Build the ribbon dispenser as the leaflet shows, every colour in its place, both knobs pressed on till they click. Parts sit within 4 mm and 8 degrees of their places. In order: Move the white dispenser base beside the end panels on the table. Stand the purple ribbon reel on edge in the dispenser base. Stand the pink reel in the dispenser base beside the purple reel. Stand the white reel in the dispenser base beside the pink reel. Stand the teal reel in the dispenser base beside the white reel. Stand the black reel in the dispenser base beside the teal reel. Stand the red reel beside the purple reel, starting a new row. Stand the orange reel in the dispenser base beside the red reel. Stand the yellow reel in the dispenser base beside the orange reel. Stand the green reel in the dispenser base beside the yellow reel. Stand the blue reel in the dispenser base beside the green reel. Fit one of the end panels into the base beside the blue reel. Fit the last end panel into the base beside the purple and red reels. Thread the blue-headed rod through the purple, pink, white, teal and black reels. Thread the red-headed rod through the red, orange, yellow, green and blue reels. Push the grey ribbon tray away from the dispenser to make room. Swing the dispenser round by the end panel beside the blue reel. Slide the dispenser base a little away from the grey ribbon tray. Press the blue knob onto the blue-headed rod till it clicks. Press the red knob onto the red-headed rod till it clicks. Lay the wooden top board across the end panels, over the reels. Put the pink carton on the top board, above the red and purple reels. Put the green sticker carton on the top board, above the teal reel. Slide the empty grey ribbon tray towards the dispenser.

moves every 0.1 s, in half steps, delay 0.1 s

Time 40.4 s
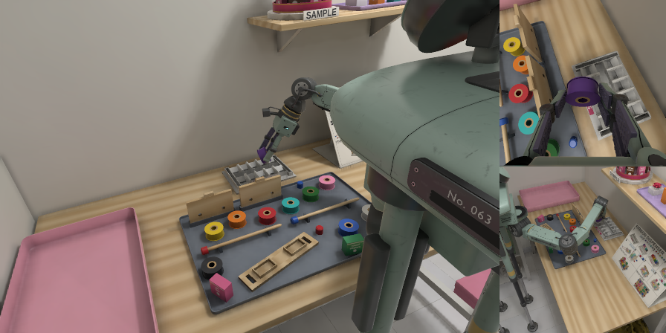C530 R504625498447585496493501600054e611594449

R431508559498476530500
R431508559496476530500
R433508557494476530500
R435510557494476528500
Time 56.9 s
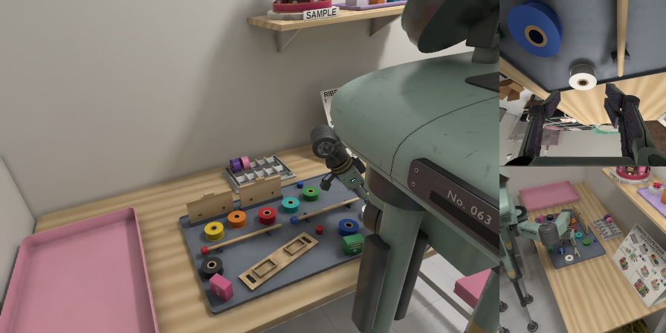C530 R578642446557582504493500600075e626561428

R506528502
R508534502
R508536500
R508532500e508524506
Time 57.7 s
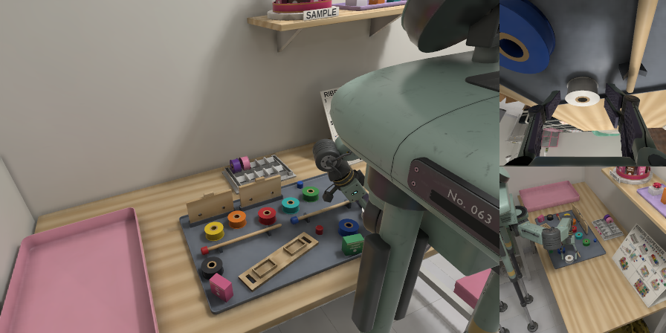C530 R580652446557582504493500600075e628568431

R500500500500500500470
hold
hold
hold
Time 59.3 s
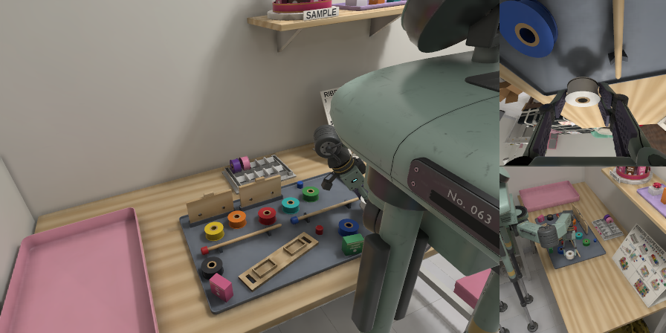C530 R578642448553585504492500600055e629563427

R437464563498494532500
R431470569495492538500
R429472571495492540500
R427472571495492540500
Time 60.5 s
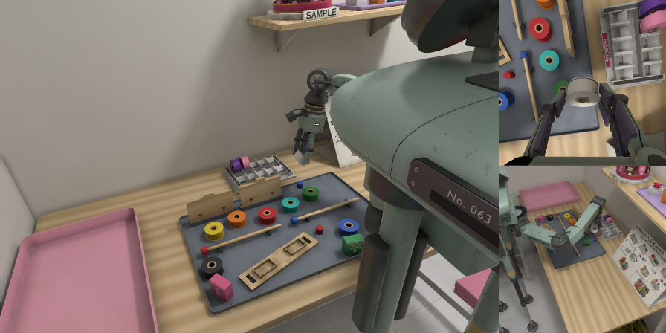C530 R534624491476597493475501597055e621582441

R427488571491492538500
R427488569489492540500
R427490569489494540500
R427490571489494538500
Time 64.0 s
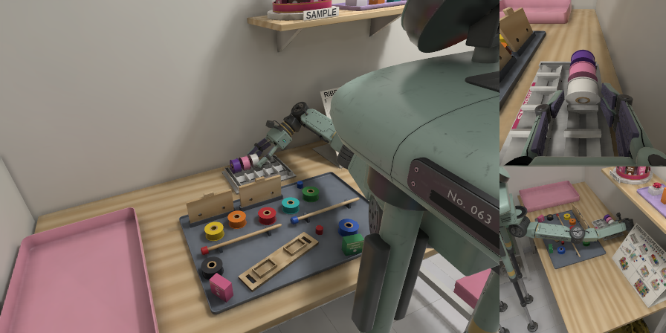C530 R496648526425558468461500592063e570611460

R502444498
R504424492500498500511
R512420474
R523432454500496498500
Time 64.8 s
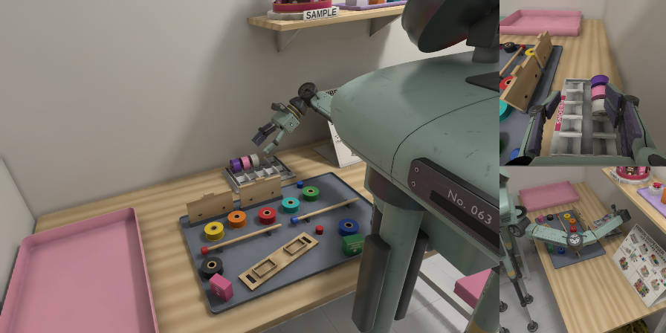C530 R504627512427560467458499591074e593609456

R553508393498488496500
R553506393500488498500
R555506393500488498500
R553508395500488496500
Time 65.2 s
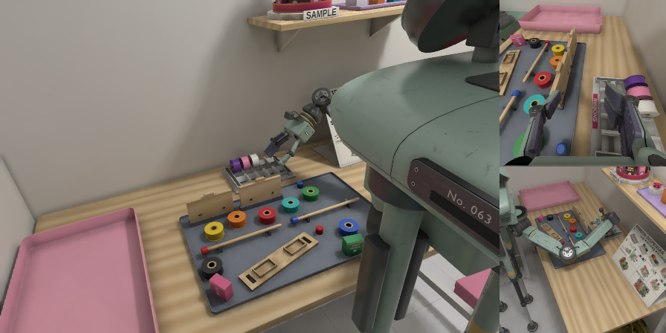C530 R515628491431562462452500588074e612616446

R549516403500490496500e561522445
R543528413500490498500
R533546432500492498500
R517560458498494498500
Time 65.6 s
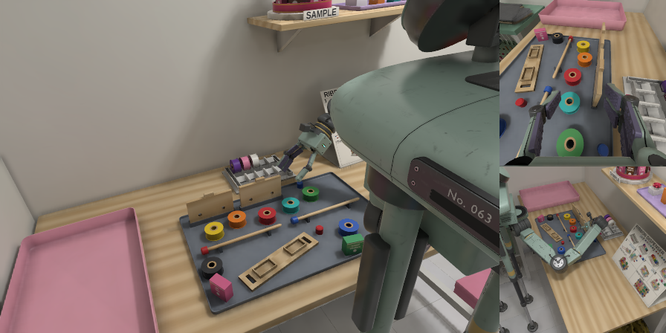C530 R525631470435564459447499585074e625622434

R504556480
R498538492
R498518498
hold
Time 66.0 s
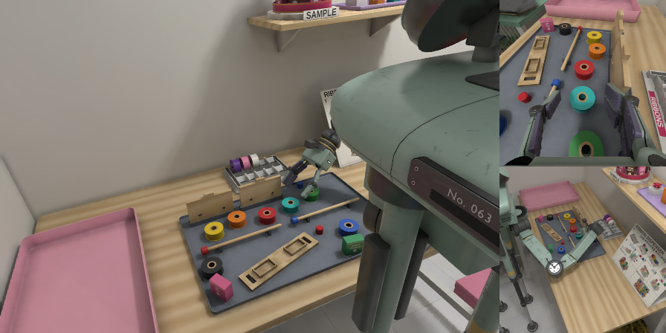C530 R527642464436564457445500583074e627628429

hold
hold
hold
R498506498
R496514496
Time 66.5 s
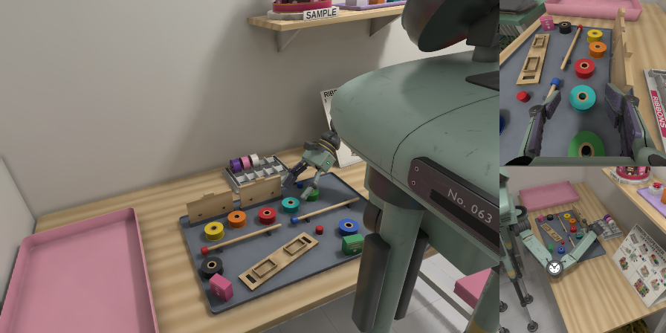C530 R527642464437564457444500583074e627629429

R492524494
R490532492
R488534492
R490528494
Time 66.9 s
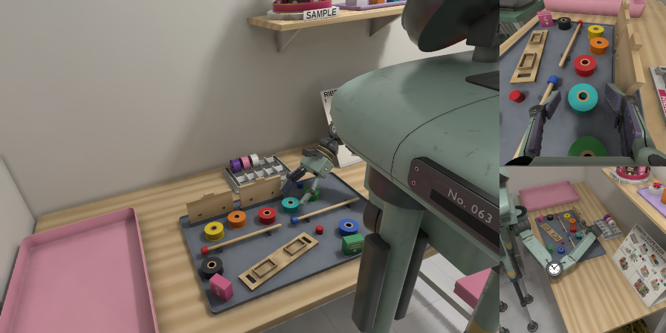C530 R525648463437564457444501583074e627631428

R492522496502500500500
R496514498
hold
R500502500
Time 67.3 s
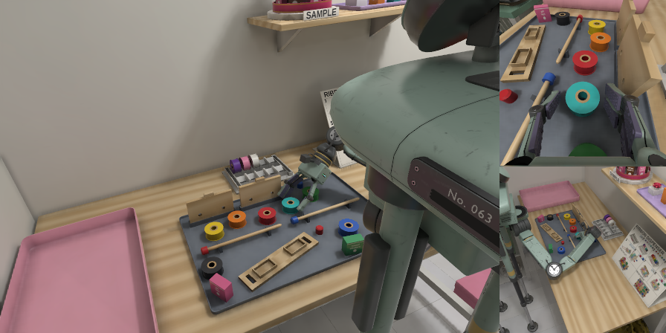C530 R524652462436565458444500583074e626634427

R500500500500500500470
hold
hold
hold
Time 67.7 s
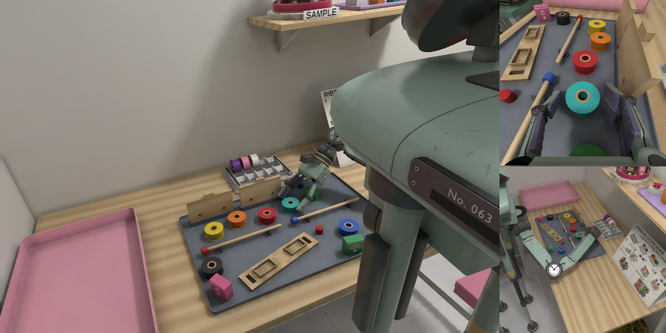C530 R524652462436564458444500583067e626634427

hold
hold
hold
hold
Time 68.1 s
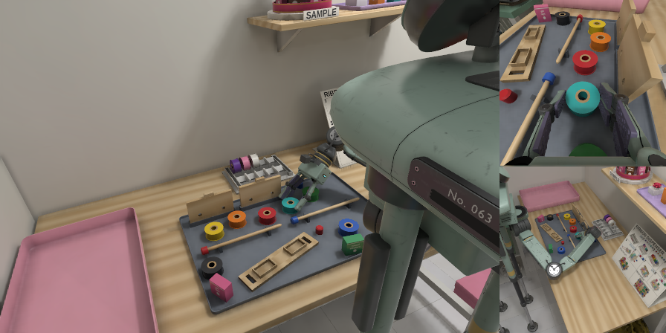C530 R524652462436564457444500583055e626634427

hold
hold
R500486500
R500470500
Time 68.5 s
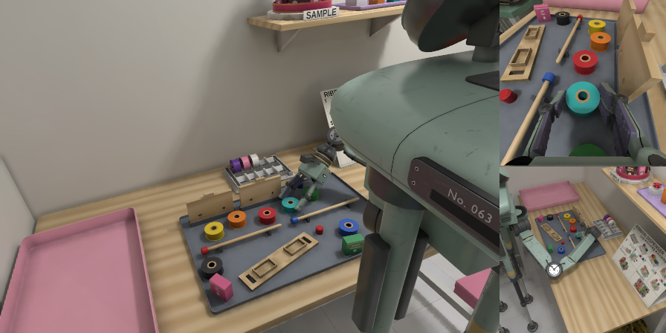C530 R524652462436564457444500583055e626634427

R500444500
R498424502
R496408508502500496500
R494406514504502492500
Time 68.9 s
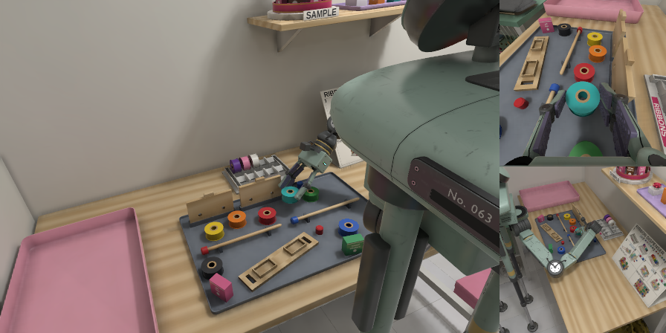C530 R524639462437565458444500583055e626629430

R490422526510502484500
R483442540514504478500
R479460552518504472500
R477474556520504468500
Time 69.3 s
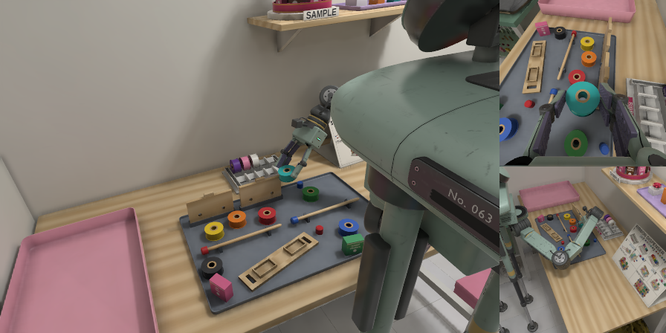C530 R521624469445576465446500584055e623612439

R477484558520506466500
R477490558522506464500
R477500558522506466500
R477506558520506466500
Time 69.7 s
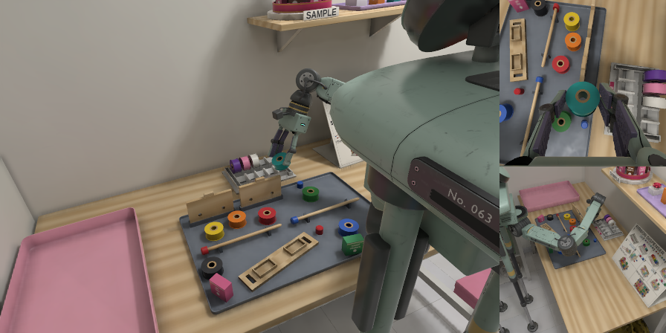C530 R516620481465591479449500586055e613594448

R479510558520504466500
R477510558520504464500
R479512556520506464500
R477512558520506464500
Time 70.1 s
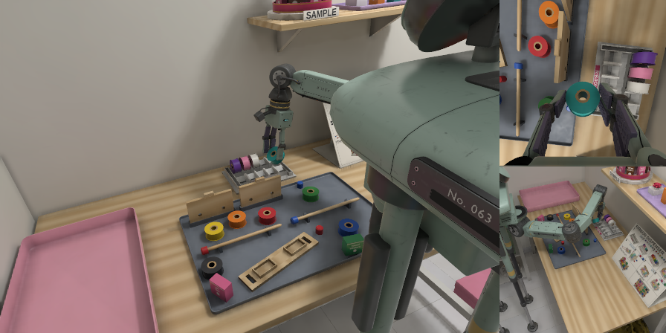C530 R511622493489599493452501588055e598582454

R479510558520504464500
R479510558520504464500
R479510558520504464500
R479510558519504462500
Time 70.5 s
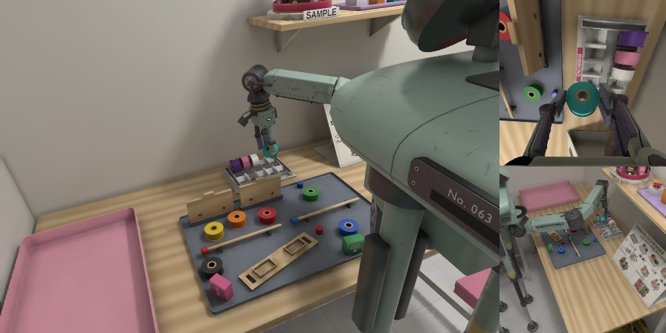C530 R507624505515599507455500589055e579574457

R479512558518504464500
R477510558519504462500
R479510558519504462500
R479512556518504464500
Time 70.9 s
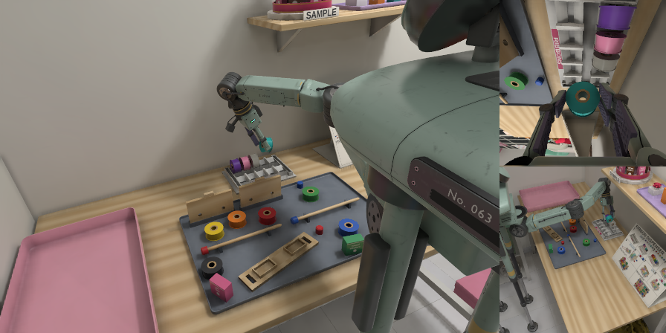C530 R502625517540590517459501591055e556573457

R483518548514502468500
R485524538512502474500
R492528524508500484500
R498526512504500492500
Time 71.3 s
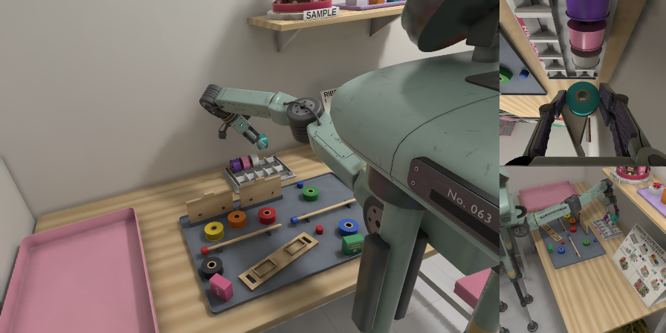C530 R498629526558578524462500592055e533580453

R502516504
hold
hold
hold
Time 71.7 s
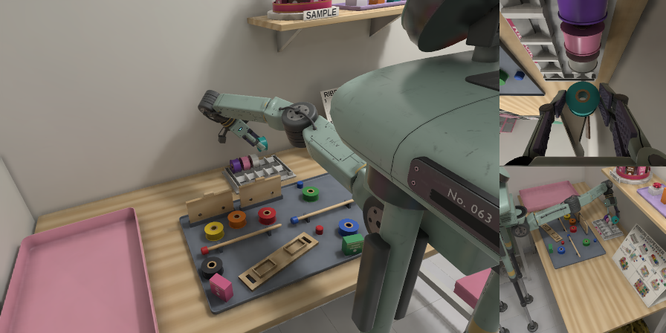C530 R498631527559577525461500592055e529583452

R500514500
R500528500
R500546500502498498500
R500556500
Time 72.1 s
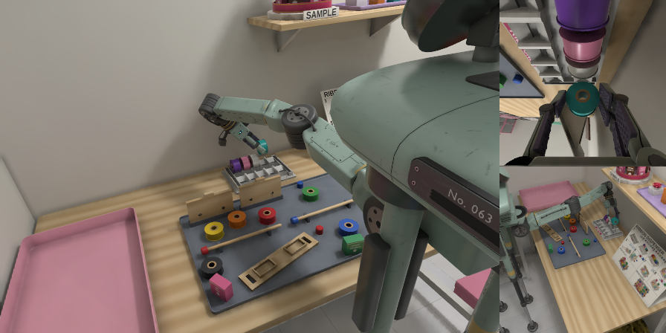C530 R498635527559577525461500592055e529584452

R500556498
R500548500
R500532500
R500520500500500500510
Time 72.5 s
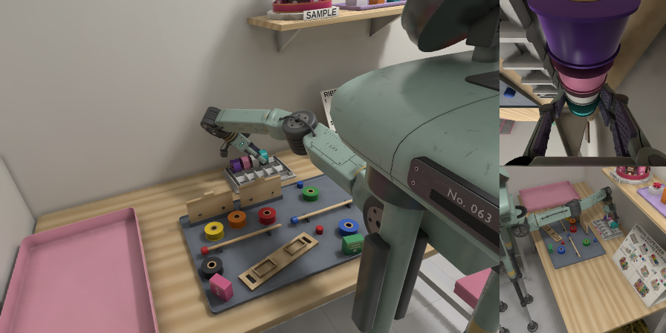C530 R498646527560576526461500592055e530589453

R500508500500500500508
hold
hold
hold
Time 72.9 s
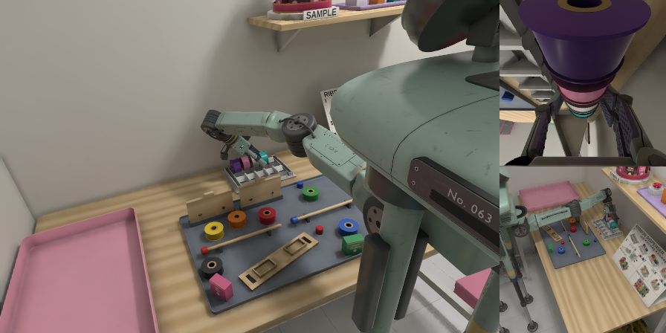C530 R498648527560576526461500592063e530590453

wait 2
R500486500
R500470498
R500448492500504500500
R500436482500508500511
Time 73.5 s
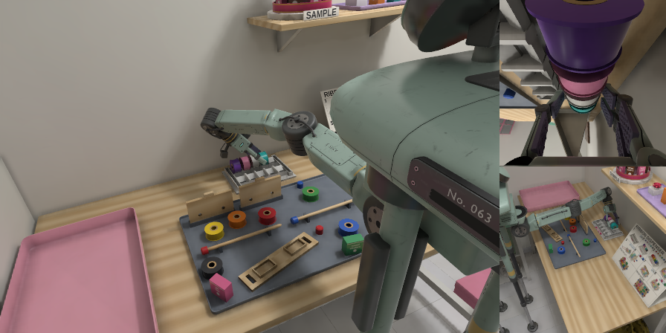C530 R498645527560576526461500592063e530589453

R503436458500516500500
R505448436500526500500e516454498
R505462418500534498500e514448492
R505474410498538498500e510458494
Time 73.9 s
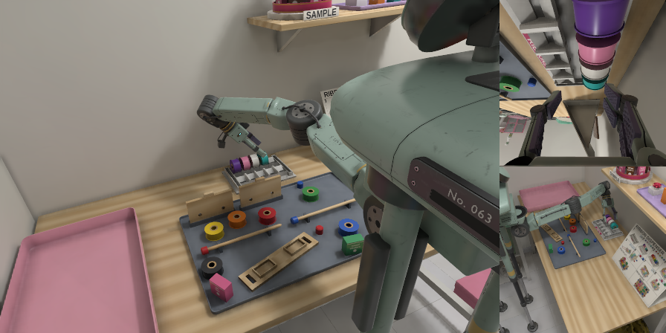C530 R498633518562576519471499596074e533580453

R505482404498542498500e508452490
R503482406498542498500e502446484
R501482408498542498500e498444480
R497482408498542498500e500452482
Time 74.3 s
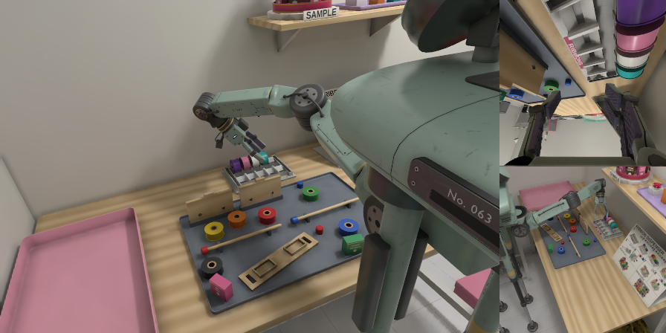C530 R500628500566575502498499600074e535569451

R497484412498542500500e504456484
R495486416498542500500e510466488
R495488418498542498500e514474492
R491492418498542498500e520482498
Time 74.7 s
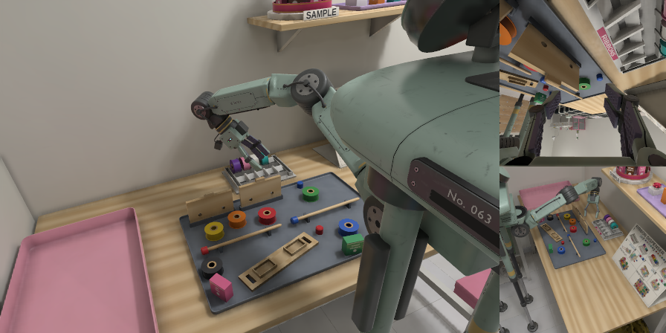C530 R499624481564575483527499596074e537559448

R489494418498542500500e526490504
R489496422498542500500e534500510
R487500424498542500500e536506514
R485506428496542500500e534506512
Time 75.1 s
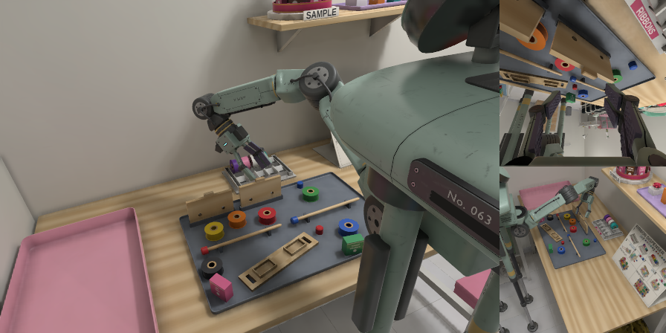C530 R498623464557574465553499585074e542557448

R483512430496542500500e536512514
R481516432498540498500e538516517
R481518432498540498500e540522519
R479520434498542500500e542520517
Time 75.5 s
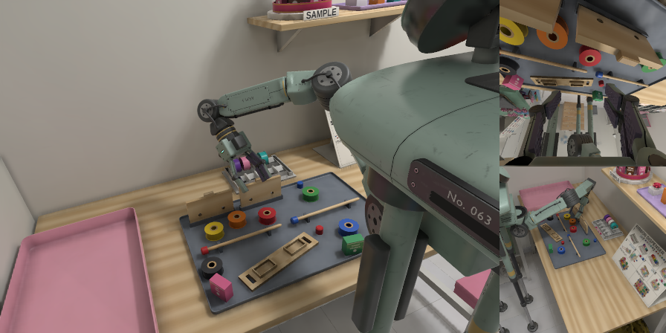C530 R495625449545574450575499566074e550558451

R477520438498542502500e544526517
R475518440498540500500e546536519
R473518440496540500500e544540519
R471518442496542502500e542536517
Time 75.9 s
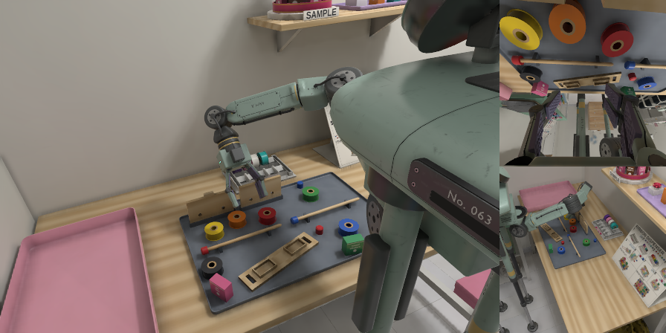C530 R490629436529573438591499541074e558564454

R471518444498542502500e542532513
R469518448498540500500e536520506
R467518450498542500500
R465516452498540502500
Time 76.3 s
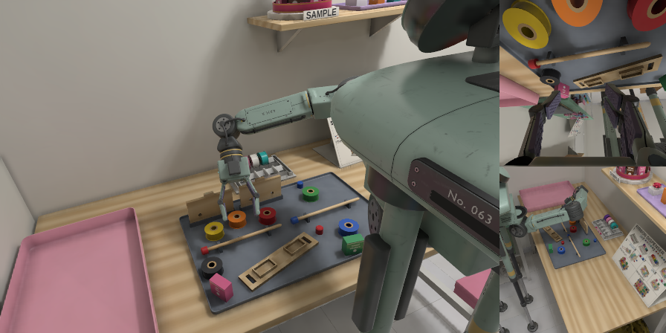C530 R484633424510572432599499514074e566569457

R465518452498542502500
R463518455498542502500
R461518457498542500500
R461518459500540500500
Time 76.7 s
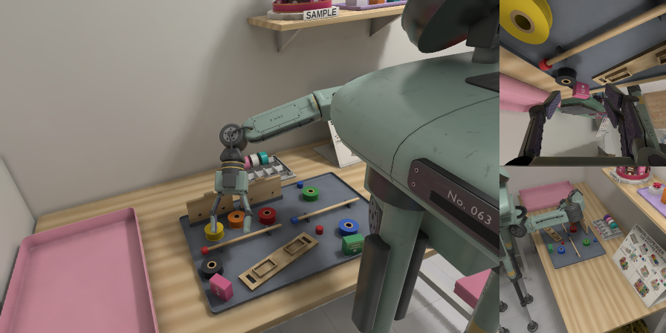C530 R477636414490571431599500485074e570568456

R464522464500536502500e508502500
R468524468500530502500e506518506
R476522478498520502500
R486518488500510502500
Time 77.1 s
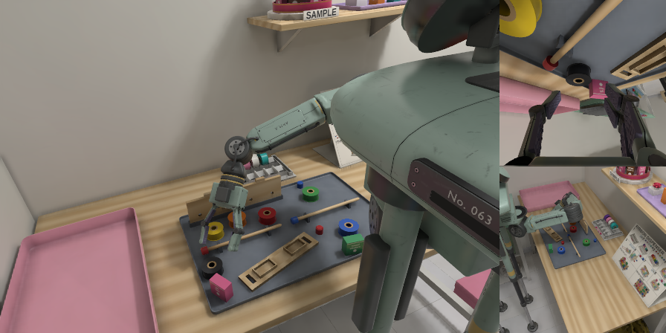C530 R470641406473571435592499461074e572568456

R494512494
R498504498500502500500
hold
hold
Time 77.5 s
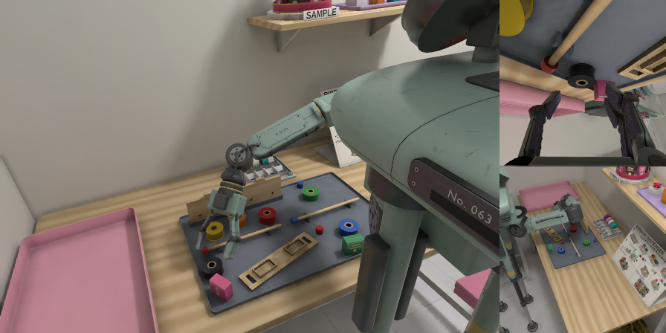C530 R468643404469571436590500456074e571569457

R498506500
R496512496
R494522492
R494530490
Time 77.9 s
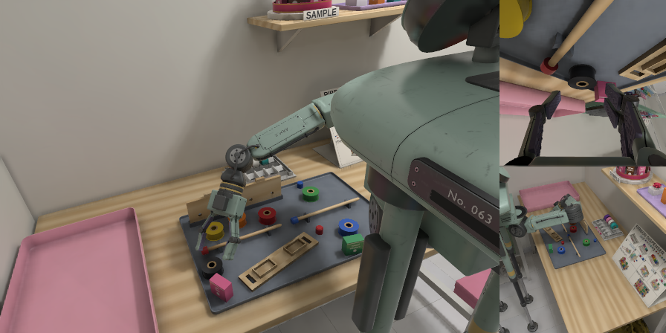C530 R467644403469571436590500456074e570570457

R492532490
R494530492
R496522494
R498512496
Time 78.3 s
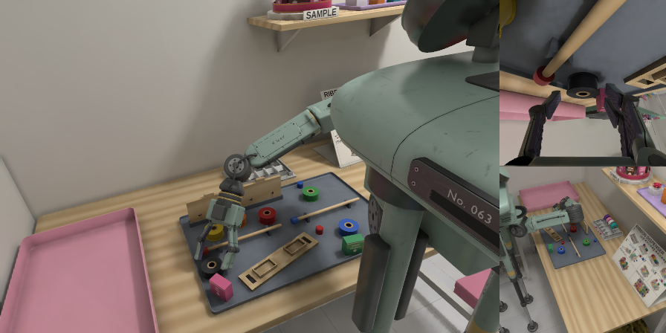C530 R466651401469571436590500456074e567573458

R500506498
hold
hold
R500500500500502500470
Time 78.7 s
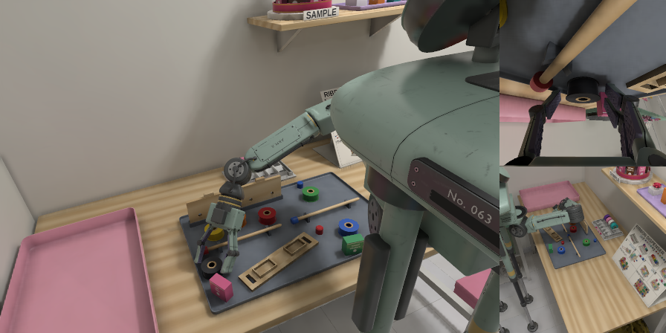C530 R466652401469571436590500456074e566573458

hold
hold
hold
hold
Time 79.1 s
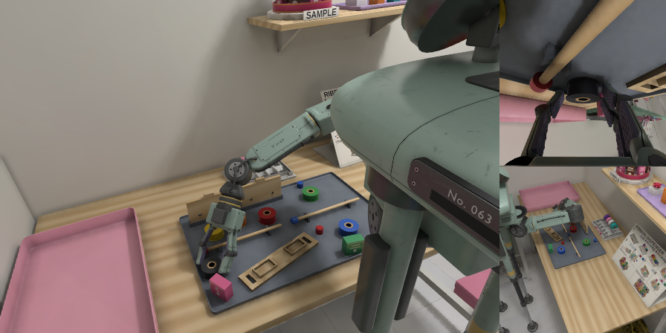C530 R466652401469571437589500455059e566573458

hold
hold
hold
hold
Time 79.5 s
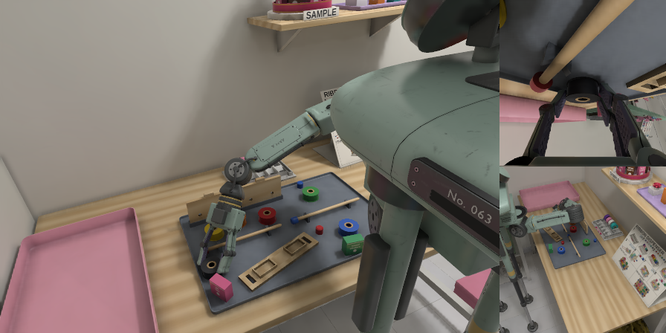C530 R466652401469571437589500455055e566573458

hold
R500486500
R500470500
R502452508504500500500
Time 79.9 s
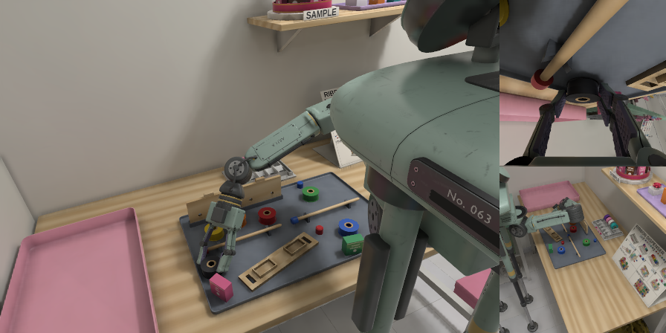C530 R466650401469571437589500455055e566573458

R508442522506502496500e520460486
R515442550514506492500e534464486
R523450574522510488500e542476489
R529458594528514482500e542484491
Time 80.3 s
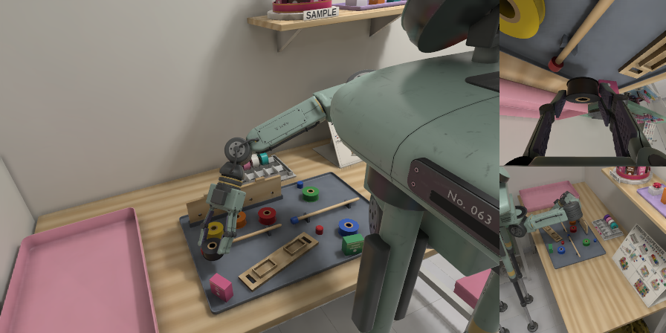C530 R468639408469577444588500453055e571565455

R531464602530516480500e534492492
R533466608530518478500e526496494
R533466606530518478500e518504498
R533464606530516476500e508508502
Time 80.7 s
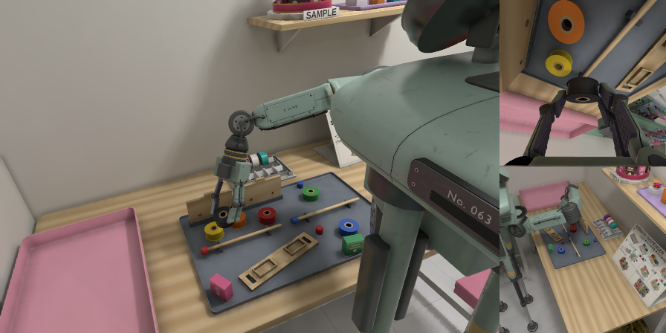C530 R475631430475590465582500442055e579563454

R533464606530516476500e500514506
R533466606528516474500e490516508
R535468608528518474500e480512508
R533474606528518472500e474498504
